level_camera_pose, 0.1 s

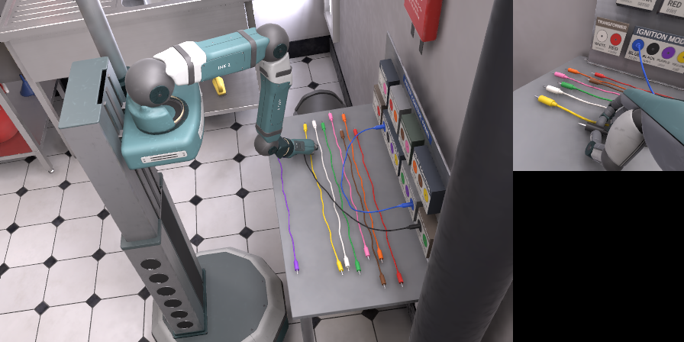R -8 1359 1208, -1 88 47, 100 0 0, 1, tips 18 35 106, 19 57 107, 6 44 67. Camera 1359, -10 76 64, 99 13 0
R498840552499588547600500500001t500500500i500500500m500500500

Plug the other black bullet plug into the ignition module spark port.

R501831550499587550600505493000t501506497i501494498m500500498
